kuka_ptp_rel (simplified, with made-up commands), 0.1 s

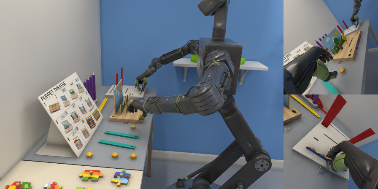R joints 40 84 -64 100 62 -32 29, 448 -461 839, 0 1 -100, 100 0 0, 6, tips 15 35 124, 24 56 126, 6 56 126, -10 40 66, -22 39 59. L joints 59 74 -93 125 1 -5 63, 400 149 897, 31 -38 -87, -54 68 -49, 45, tips 15 -17 124, 21 -76 125, 4 -77 125, -12 -78 122, -27 -79 109. Torso joints 428. Base. Camera 263 1333 1413, 10 -94 -32, -99 -11 2

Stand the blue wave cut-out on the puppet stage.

R: GRIP(0.0)
R: SET_thumb({thumb_x 0.1, thumb_y 2.7, thumb_z 0.0})
R: SET_index({index_x 0.0, index_y -1.8, index_z 0.1})
R: SET_middle({middle_x -0.3, middle_y -1.9, middle_z 0.0})
L: GRIP(45.4)
